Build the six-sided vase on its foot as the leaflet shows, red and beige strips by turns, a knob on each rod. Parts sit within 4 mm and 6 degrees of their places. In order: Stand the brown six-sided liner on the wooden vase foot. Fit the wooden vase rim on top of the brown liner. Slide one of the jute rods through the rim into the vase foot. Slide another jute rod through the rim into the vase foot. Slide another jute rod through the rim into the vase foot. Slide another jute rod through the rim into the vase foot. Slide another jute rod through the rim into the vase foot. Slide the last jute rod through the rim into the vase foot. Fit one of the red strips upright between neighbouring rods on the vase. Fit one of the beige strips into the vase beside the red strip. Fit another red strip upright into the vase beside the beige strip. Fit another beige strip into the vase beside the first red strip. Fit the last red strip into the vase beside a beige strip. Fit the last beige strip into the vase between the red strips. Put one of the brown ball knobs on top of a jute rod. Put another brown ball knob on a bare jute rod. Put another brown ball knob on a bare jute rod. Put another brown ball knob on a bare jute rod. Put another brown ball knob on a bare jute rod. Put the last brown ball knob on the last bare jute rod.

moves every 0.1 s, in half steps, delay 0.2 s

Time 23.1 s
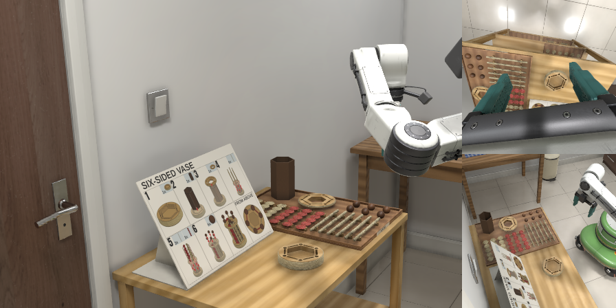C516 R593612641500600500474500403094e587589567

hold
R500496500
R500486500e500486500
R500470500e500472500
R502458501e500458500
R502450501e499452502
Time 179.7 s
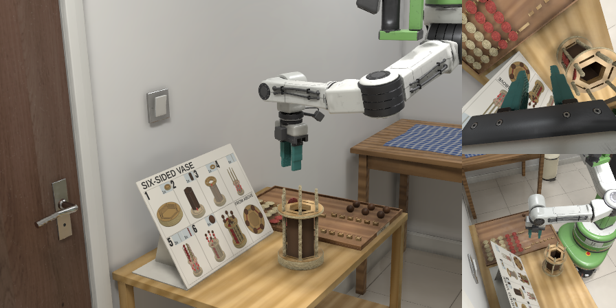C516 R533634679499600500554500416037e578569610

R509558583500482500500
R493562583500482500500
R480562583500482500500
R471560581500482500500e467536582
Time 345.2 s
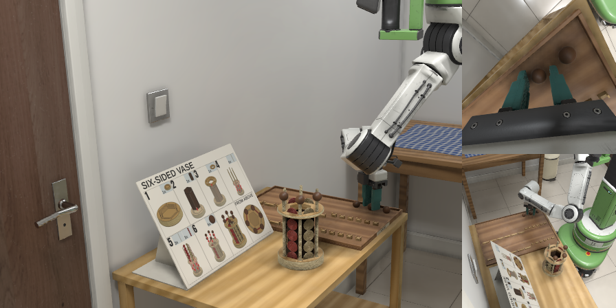C516 R602687729500600500544500410035e582615649

hold
R500498500500500500497
hold
hold
R500500500500500500497
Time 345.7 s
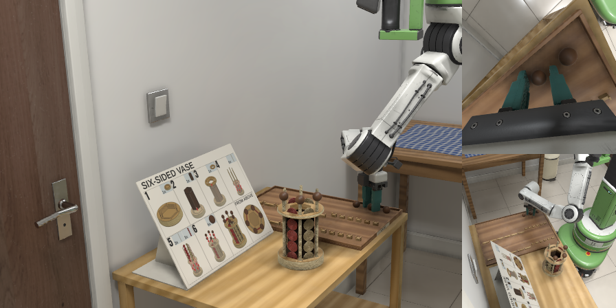C516 R602687729500600500544500410035e582615649

hold
R500500500500500500497
hold
R500500500500500500497
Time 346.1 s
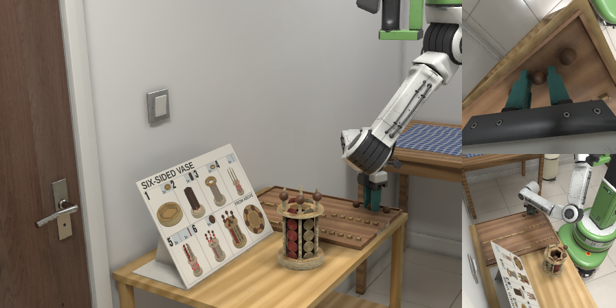C516 R602687729500600500544500410026e582615649

hold
R500498500500500500497
hold
R500500500500500500497
R500494500
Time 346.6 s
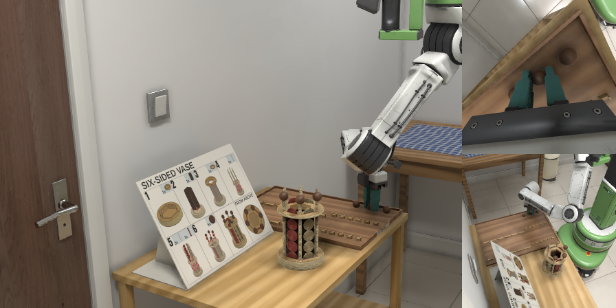C516 R602687729500600500544500410023e582615649

R500476500500500500497
R496454495
R489434482500496500500
R474426466500490500500
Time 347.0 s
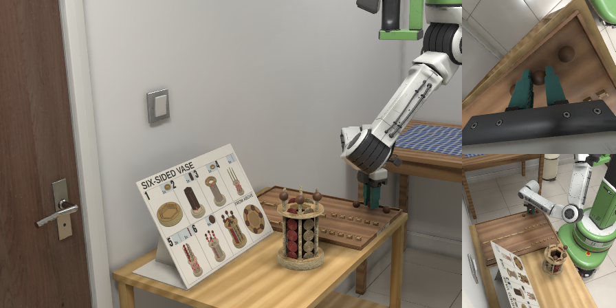C516 R602682728500600500544500410023e581614648

R458432448500486500500e489456439
R447440432500482500500e497448424
R443444425500480500500e508448419
R443444425500480500500e514448419
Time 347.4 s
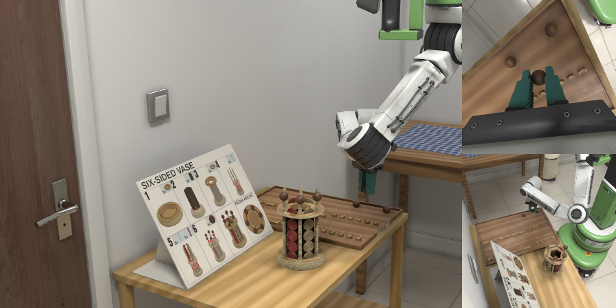C516 R595669720500600500550500414023e579608641

R443444425500480500500
R443444425498480501500
R444444427498480499500
R444444427499480498500
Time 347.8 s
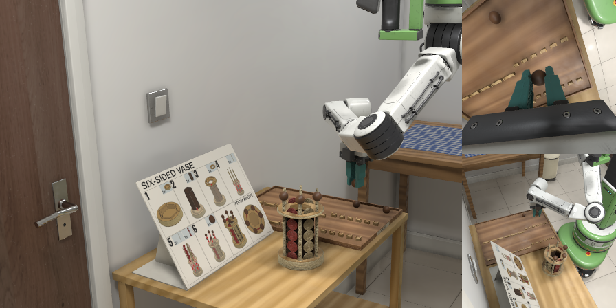C516 R582655702500600500564501424023e584594619

R443444425500480500500e532444439
R443444425500480500497e531444447
R444446427500480500500e532450453
R442448427500480500500
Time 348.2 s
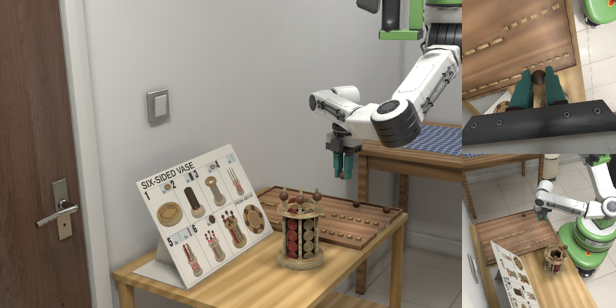C516 R571644688500600500574500432022e589585609

R435452427498480501500
R429460427498480501500
R424470430500480500497e513470482
R419480434500478500500e502474491
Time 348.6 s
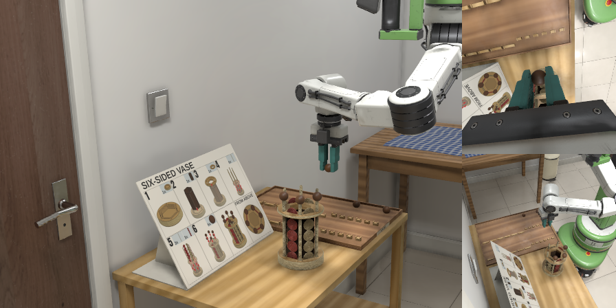C516 R555633670500600500584500446022e596574599

R411490438498478501500e491482498
R413498444500480500500e483490507
R420504452501484502500
R433504461499486502500
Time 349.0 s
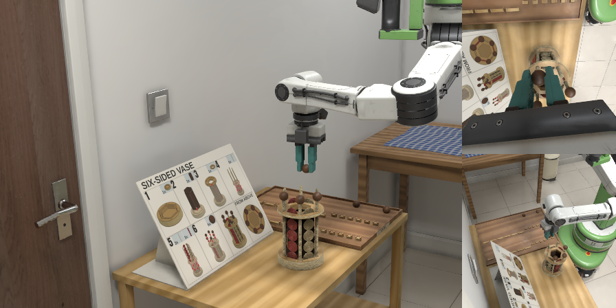C516 R537630657501600500592499460022e595570598

R455504473498490501500
R473502487
R488502495501498502500
R495500497
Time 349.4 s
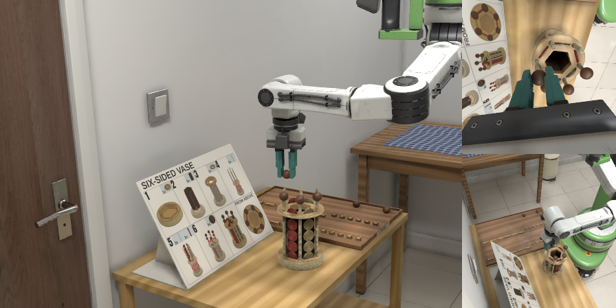C516 R527631651501600500594499466022e592570600

hold
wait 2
R501502502
R501506502
R502510499
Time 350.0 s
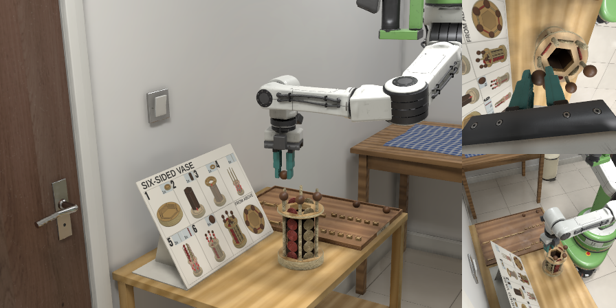C516 R526631650500600500594500467022e592570600

R502512499
R502510499
R501510502
R500510500
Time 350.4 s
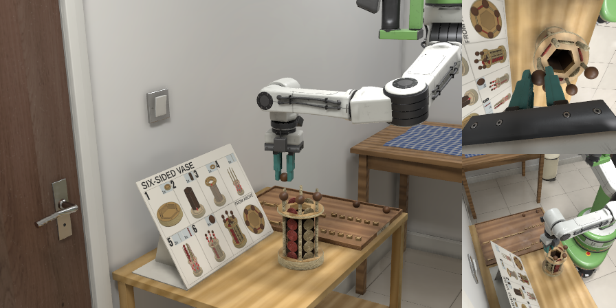C516 R526633651500600500594500467022e592572601

R500512500
R502512499
R502510499
R500510500
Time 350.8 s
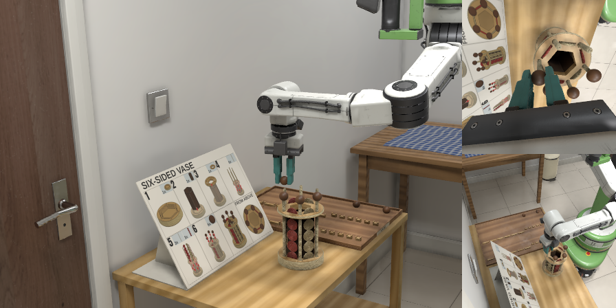C516 R526636651500600500594500467022e592573601

R500512500
R501512502e498500501
R500510500
R500510500
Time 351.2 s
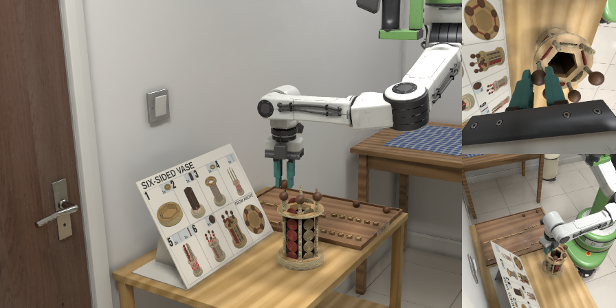C516 R526638651500600500594500467022e592574601

R500510500
R500510500
R500508500
R502506501
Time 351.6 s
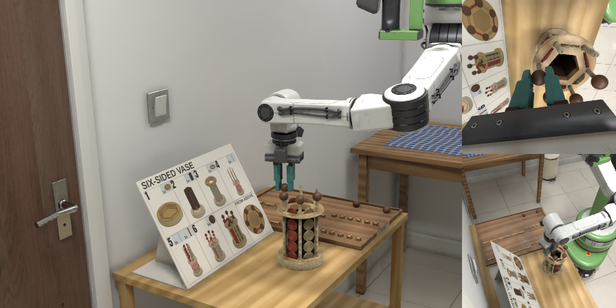C516 R526641651500600500594500467022e592575601

hold
R500500500
hold
hold
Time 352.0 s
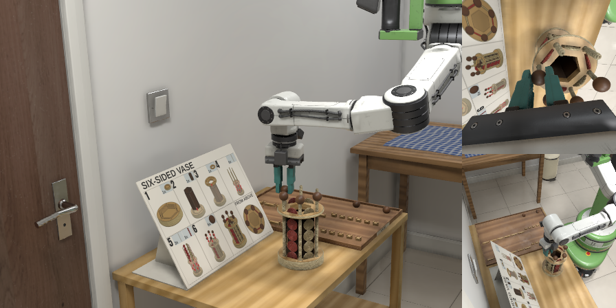C516 R526642651500600500594500467022e593575602

R500500500500500500510
hold
hold
hold
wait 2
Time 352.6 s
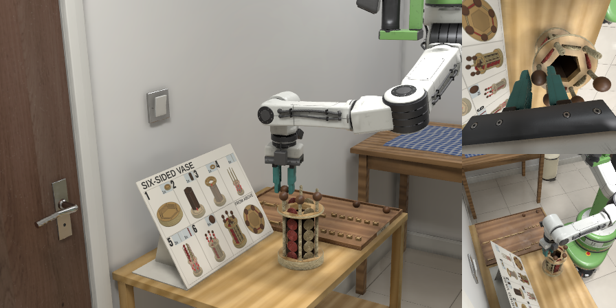C516 R526642651500600500594500467032e593576602

R500492500
R500474500
R507456504500502500500
R521442517500504500500
R539446533500510500500e503472489
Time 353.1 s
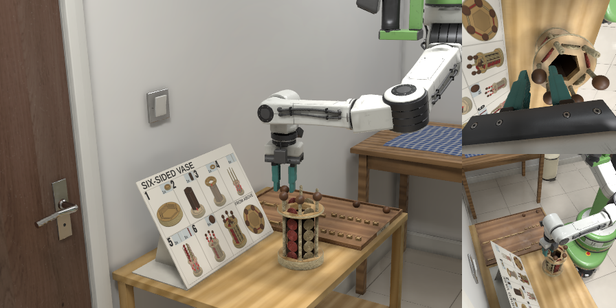C516 R526638651500600500594500467032e592573601

R563468553500516500500e504482493
R578492567500520500500
R584504574499520498500
R582510576499520498500
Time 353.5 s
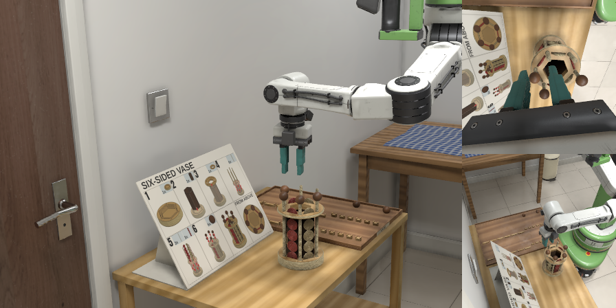C516 R537629659499600500591501459032e594570599

R577516580500522500500e480518518
R571524581500522500500e472520525
R565532581501522498500e464526535
R562540584501522498500
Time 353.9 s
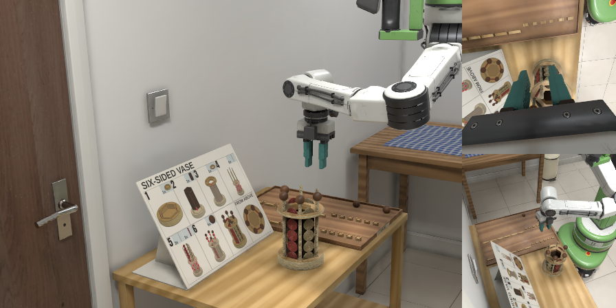C516 R553632676499600500583501445032e590575603

R555548584500522500500
R553552584500520500500
R551552583500520500500
R549552584500522500500e460544572
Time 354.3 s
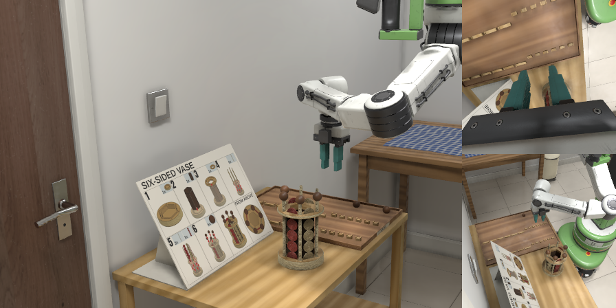C516 R566642694500600500573500432032e581584614

R549552584500522500500e462542578
R549554584500520500500e467544582
R551554583502520499500e474546584
R549554582502522499500e481544587
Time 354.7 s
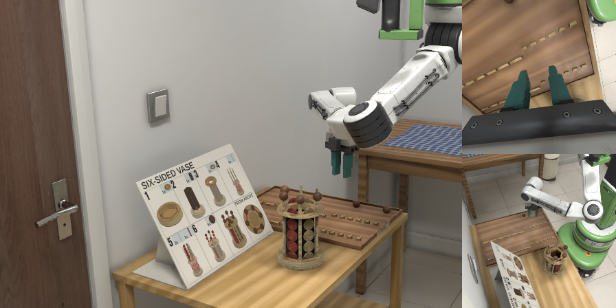C516 R577653712500600499562500421032e573593632

R548556580500520500500e488544589
R544560575501518502500e497542582
R536564558502514501500e506538565
R524562541502510499500e510530543
